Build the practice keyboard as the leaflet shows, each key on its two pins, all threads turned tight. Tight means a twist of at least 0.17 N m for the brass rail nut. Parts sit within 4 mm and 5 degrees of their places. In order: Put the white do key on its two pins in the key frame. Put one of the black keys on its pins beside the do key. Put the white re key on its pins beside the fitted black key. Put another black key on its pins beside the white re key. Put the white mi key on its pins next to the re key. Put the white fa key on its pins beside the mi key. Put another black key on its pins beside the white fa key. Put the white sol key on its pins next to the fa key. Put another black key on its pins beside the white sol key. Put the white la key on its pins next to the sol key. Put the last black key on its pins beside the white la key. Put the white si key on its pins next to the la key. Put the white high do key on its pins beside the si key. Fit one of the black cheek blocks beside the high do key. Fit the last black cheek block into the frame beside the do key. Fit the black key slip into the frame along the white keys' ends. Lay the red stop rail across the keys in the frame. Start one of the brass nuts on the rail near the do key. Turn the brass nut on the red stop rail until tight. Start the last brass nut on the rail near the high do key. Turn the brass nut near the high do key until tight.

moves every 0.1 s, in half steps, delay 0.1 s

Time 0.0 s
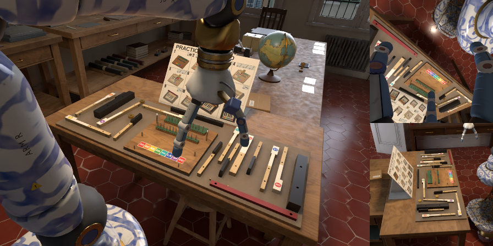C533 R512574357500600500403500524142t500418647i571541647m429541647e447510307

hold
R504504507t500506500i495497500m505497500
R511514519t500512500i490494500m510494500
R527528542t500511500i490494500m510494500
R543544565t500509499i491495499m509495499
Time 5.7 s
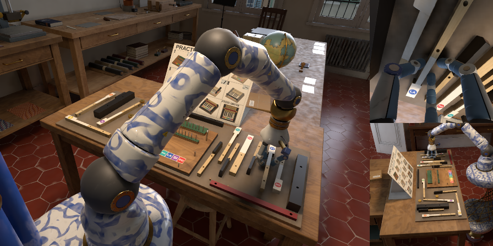C533 R576640413500600500412500547026t500479647i518511647m482510646e515537377

R500500500
R504500499
hold
hold
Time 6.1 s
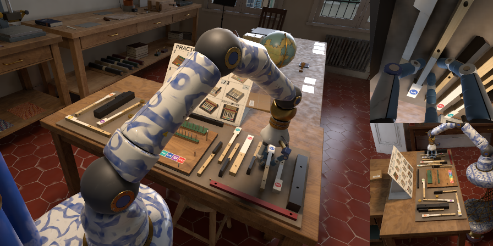C533 R577640413500600500412500547026t500479647i518511647m482510646e515537377

hold
R500494500t500498500i502501500m498501500
R500488500
R500478500
R507474502
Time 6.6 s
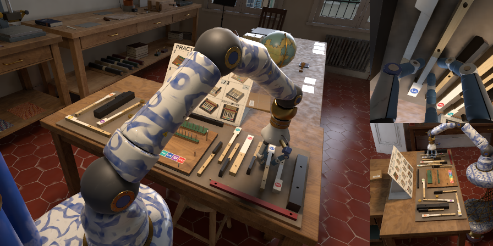C533 R577639413500600500412500547028t500478647i519511647m481511646e515537376

R527472510
R551476521
R565488527
R565500527501500501500
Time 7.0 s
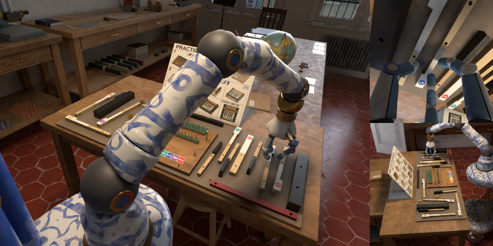C533 R582633415500600500412500547030t500477647i520512647m480511646e517539377

R545514518
R524522508
R506522503
R501520501
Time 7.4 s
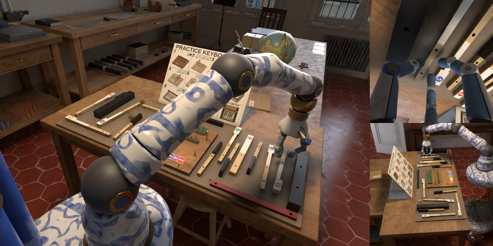C533 R592635419499600500412499547030t500477647i520512647m480511646e525550379

R500520500
R500518500
R500510500
hold
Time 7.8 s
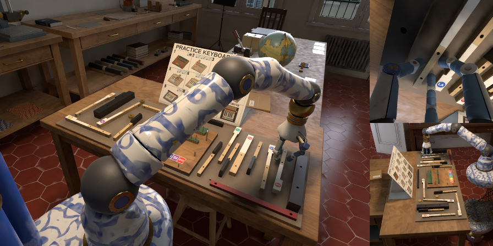C533 R592640419500600500412500547030t500477647i520512647m480511646e526552380

hold
hold
Rt500511500i497498500m504498500
hold
hold
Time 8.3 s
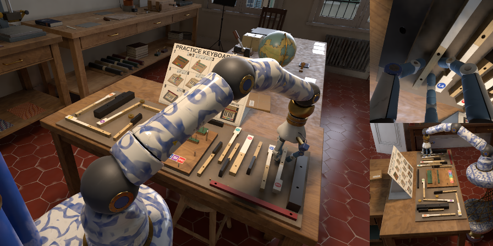C533 R592640419500600500412500547025t500482647i519511647m481511647e526552380

Rt500508499
Rt500511498i497498499m503497500
Rt500513496i496496498m503496499
Rt500513494i495494497m504493498
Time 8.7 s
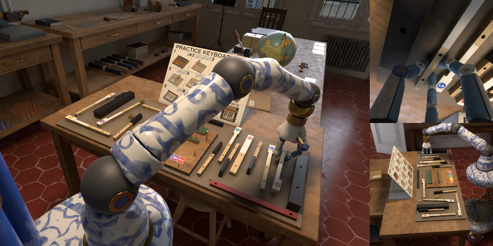C533 R592640419500600500412500547021t500487648i517512647m483512648e526552380

Rt500513492i495491496m504491497
Rt500511491i494489496m505488496
hold
hold
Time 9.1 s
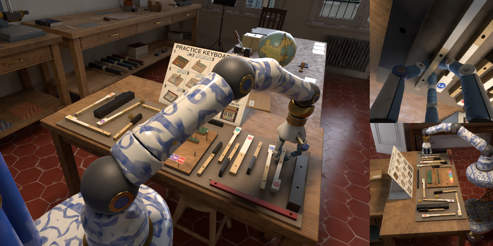C533 R592640419500600500412500547019t500487647i516511647m483511647e526552380

hold
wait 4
R501498499
hold
hold
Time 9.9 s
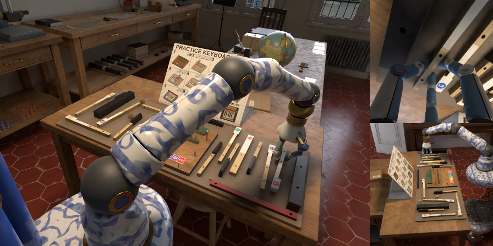C533 R592640419500600500412500547018t500486646i516511647m483510647e526552380

hold
R500482500
R500460500
R499432499
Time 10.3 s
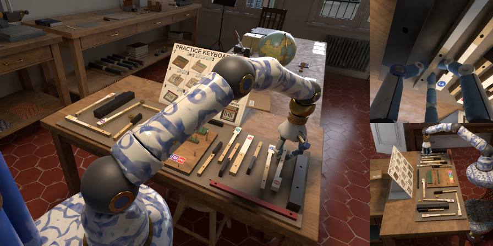C533 R593637419500600500412500547018t500486646i515511647m483510647e526552380

R493412501
R469418511
R437440524
R406466538e433442511
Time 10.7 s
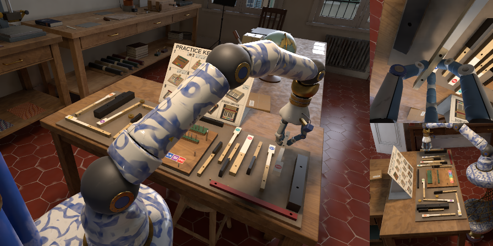C533 R588621420500600501412500547018t500486646i515510647m483510647e521545378

R385486544
R375498549
R373500547
R375498546499500501500
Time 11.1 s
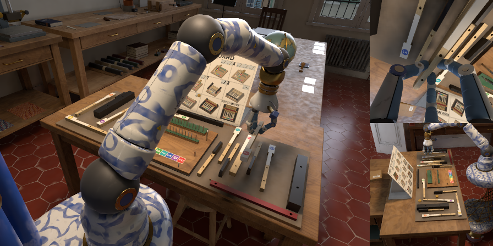C533 R564619430500600501412500547018t500486646i515511647m483510647e506532379

R375498549
R375500549
R376500547
R376498547499500501500
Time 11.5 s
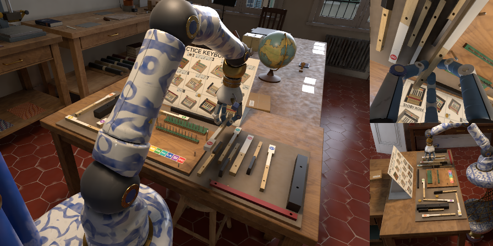C533 R537619440501600501412500547018t500486646i515511647m483510647e493525380

R373498547
R375498549
R376500547
R373500547
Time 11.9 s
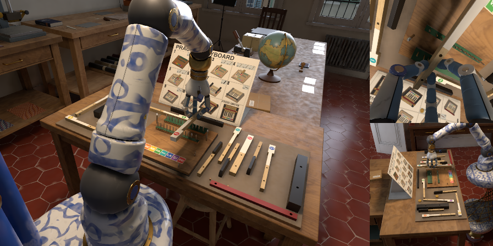C533 R510618451500600500412500547018t500486646i515511647m483510647e482523382

R377500546e453508523
R390508542
R406518535
R444526520
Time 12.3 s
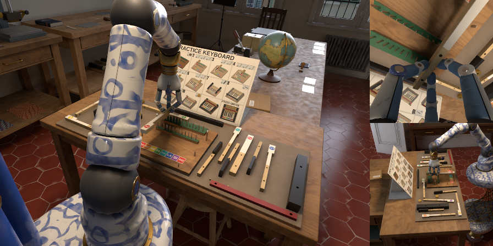C533 R485620460500600500412500547018t500486646i515511647m483510647e473525386

R477528508
R496518501
hold
hold
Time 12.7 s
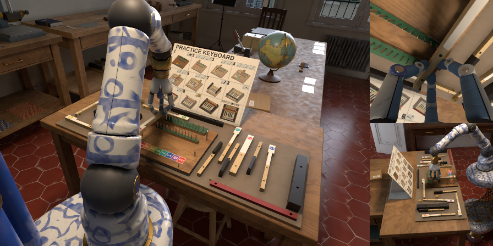C533 R480624462500600500412500547018t500486646i515511647m483510647e470527389

hold
R504506499504496507500
R509512497508494511500
R509510497507496510500
R501506499
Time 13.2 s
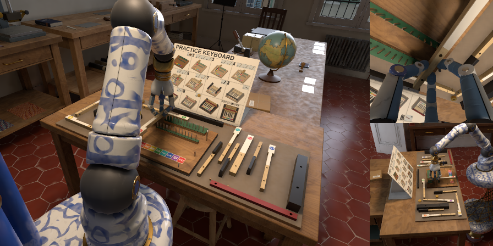C533 R481626462496600503411495545018t500486646i515511647m483510647e472526389

hold
R500504500
R501506499
R501510499
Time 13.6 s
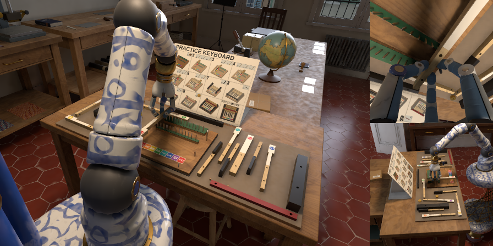C533 R481627462494600504411493544018t500486646i515511647m483510647e473526388

R500510500
R500510500
hold
hold
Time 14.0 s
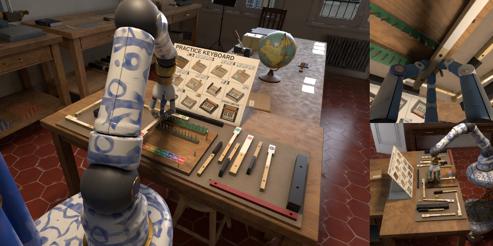C533 R481629462494600504411493544018t500486646i515511647m483510647e474527389

hold
R500506500
R501514499
R500518497
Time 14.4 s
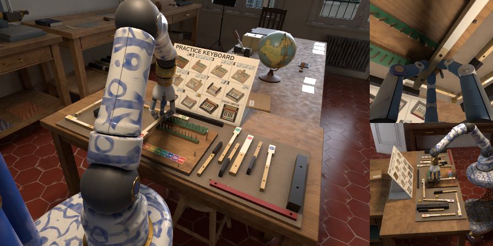C533 R481631462494600504411493544018t500486646i515511647m483510647e474527390

R499516499
R500510500
hold
hold
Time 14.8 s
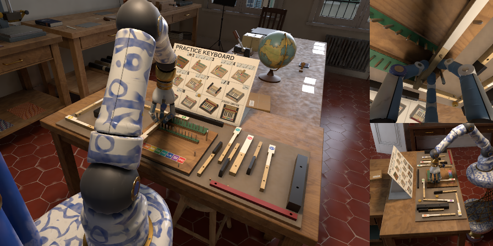C533 R481633462494600504411493544018t500486646i515511647m483510647e474528391

hold
R500500500t500501500i501499500m500500499
Rt500499500i499500500m501500500
Ri501500500m499500500
R500498500t500499499i501500500m498500500
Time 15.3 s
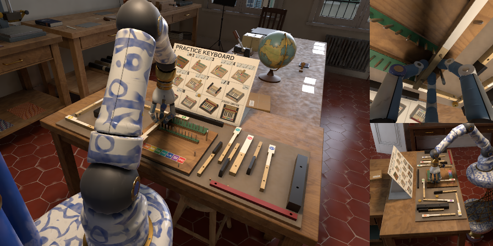C533 R481634462494600504411493544021t500485647i516512647m483511647e474528391

Rt500499500i503501500m497501500
R500494500t500498500i503501500m497501500
R500484500t500489500i508503500m493503500
R500468500t500485500i512505500m490506500
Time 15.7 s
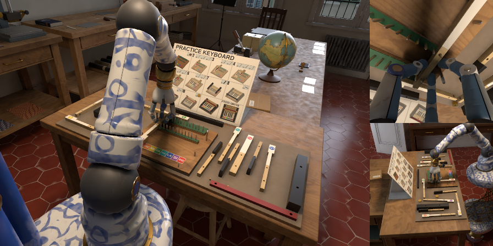C533 R481633462494600504411493544026t500483647i518513647m480512647e474528391

R494444503t500483500i513506500m488507500
R484430510i509504500m492504500
R451446530499500499500i504502500
R418474554497502497500
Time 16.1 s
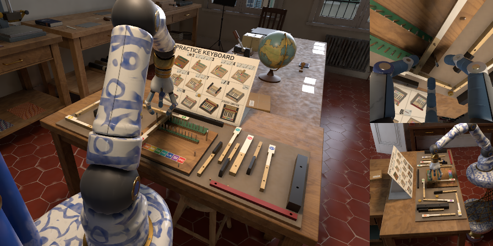C533 R478621463494600504411493544055t500465647i531518647m469518647e473525387

R398494567496502496500
R394500569496502496500
R395500567499502496500
R398504565499502496500
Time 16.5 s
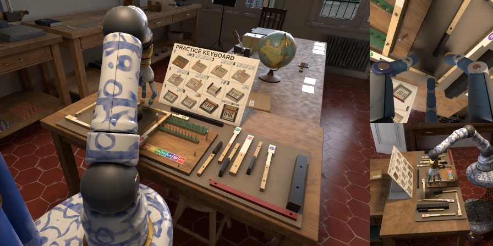C533 R457619477497600501411497546056t500464647i531518647m468518647e464533397

R418522554
R443540539500500497500
R471544519
R491536505
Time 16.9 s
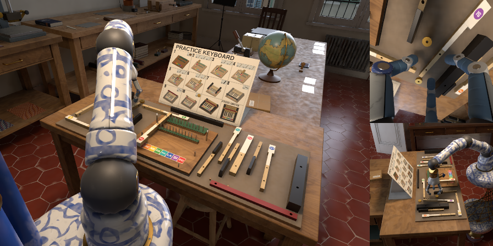C533 R442624487501600500411501546056t500464647i531518647m468518647e455547408

R501520499
R501506499
R500500500
hold
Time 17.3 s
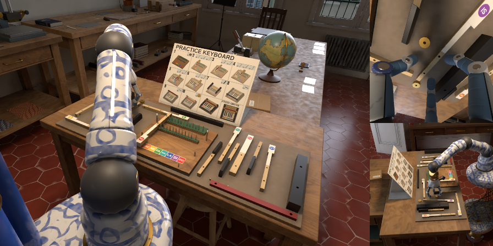C533 R441628488500600500411500546056t500464647i531518647m468518647e454549409

hold
B500506499
B500517498
B500528498
B500535498
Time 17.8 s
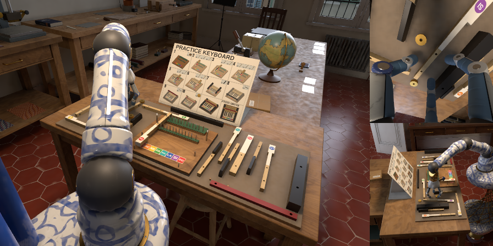C533 R438628490500600500411500546056t500464647i531518647m468518647e452549410

B500538497
B500538497
B500534497
B500526498
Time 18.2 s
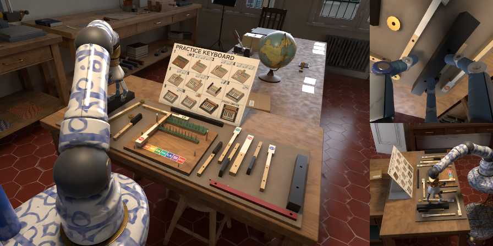C533 R425628497500600500412500547056t500464647i531518647m468518647e439549417

B500515499
hold
hold
hold
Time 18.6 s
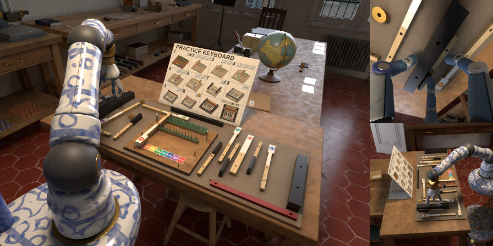C533 R421628500500600500412500547056t500464647i531518647m468518647e433549421

hold
hold
hold
R499516499
R496534496
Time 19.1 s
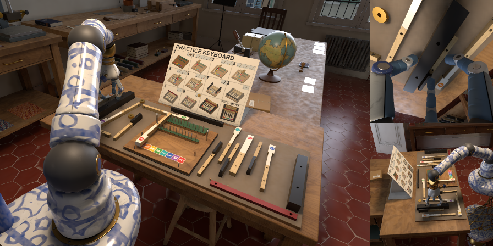C533 R421628500500600500412500547056t500464647i531518647m468518647e433549421

R497540497
R499534499
R500520500
hold
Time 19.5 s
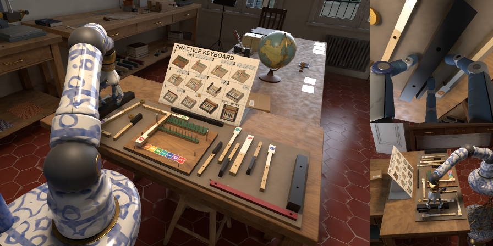C533 R420636499500600500412500547056t500464647i531518647m468518647e432551422

hold
hold
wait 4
R499500501t500514500i496498499m504498499
hold
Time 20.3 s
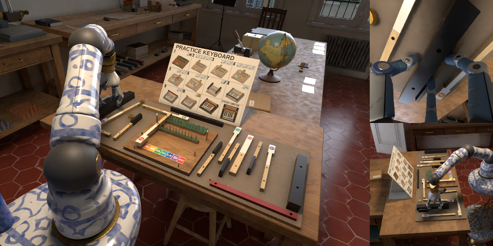C533 R420637499500600500412500547056t500464647i531518647m469518647e432551422

Rt500513500i497498500
R499498499t500516498i498498500m503498500
Rt500517497i497495500m504496500
Rt500520494i496492499m505493499
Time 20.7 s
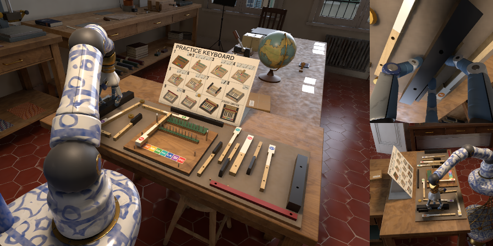C533 R420636499500600500412500547047t500475649i529520647m471519647e432551422

Rt500522491i495488499m506489498
Rt500522488i494484497m507485496
Rt500521489i493481496m507481495
hold
hold
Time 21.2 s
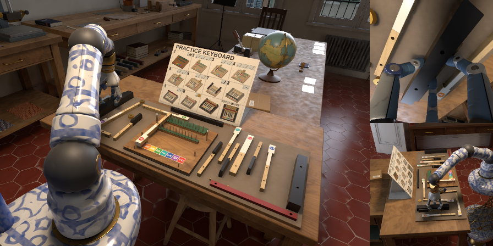C533 R420636499500600500412500547046t500477648i529520648m472520647e432551422

hold
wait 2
R507498496
R513496493
R521496490
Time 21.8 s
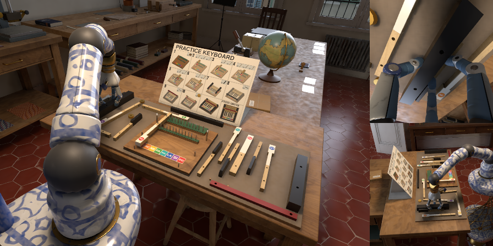C533 R421636499500600500412500547046t500475648i528519648m471518647e432551422

R524496487
R521498487
R514502492
hold
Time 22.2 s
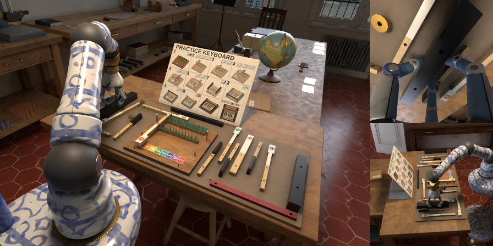C533 R425636497500600500412500547046t500475648i528518648m471518647e435547420

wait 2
R501502499t500503498i500498499m501498499
Rt500501500i500499500m500499500
Rt500499500i501500500m499500500
R501500499i501500500m499500500
R501498499t500499500i502500500m498500500
R500494500t500498500i503500500m497500500
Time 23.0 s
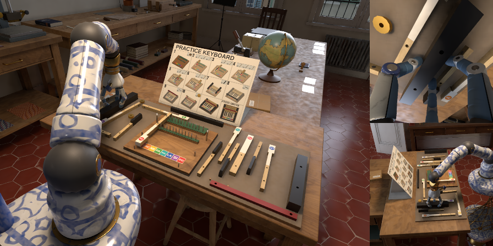C533 R426637496500600500412500547049t500473648i529520648m471520647e435547420

R500484500t500494499i506501500m494501500
R499470501t500490498i506501499m493501499
R487452507t500493498i504500499m496501499
R472444517t500497499i500499499m500500499
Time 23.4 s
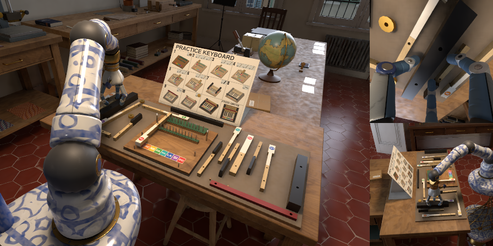C533 R425632497500600500412500547061t500466647i534521647m465521647e435546419

R453470527t500501500i497498500m503498500
R443506534499498501500i496497500m504498500
R457526525i496497500m504497500
R482528510i497498500m504498500
